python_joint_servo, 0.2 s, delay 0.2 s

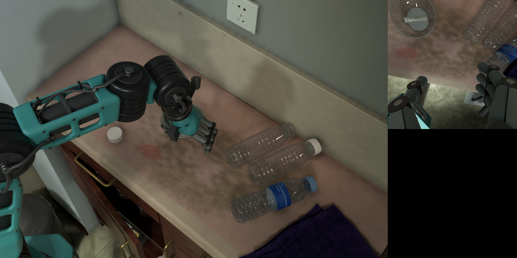R joints 64 13 91 0 64 51, 228 -425 1185, 9 -18 -98, -42 -90 13, 75, tips 0 -47 122, 19 43 123, 0 43 123, -19 43 123. Camera -350 -408 2071, 56 -2 -83, -7 -100 -2
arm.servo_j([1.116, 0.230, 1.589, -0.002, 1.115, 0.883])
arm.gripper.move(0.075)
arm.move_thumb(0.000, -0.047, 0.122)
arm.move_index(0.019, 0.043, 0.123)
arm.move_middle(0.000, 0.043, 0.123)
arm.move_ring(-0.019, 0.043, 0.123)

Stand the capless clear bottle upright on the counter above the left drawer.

arm.servo_j([1.095, 0.458, 1.350, 0.100, 1.077, 1.125])
arm.gripper.move(0.070)
arm.move_thumb(0.000, -0.044, 0.122)
arm.move_index(0.019, 0.040, 0.123)
arm.move_middle(0.000, 0.040, 0.123)
arm.move_ring(-0.019, 0.040, 0.123)
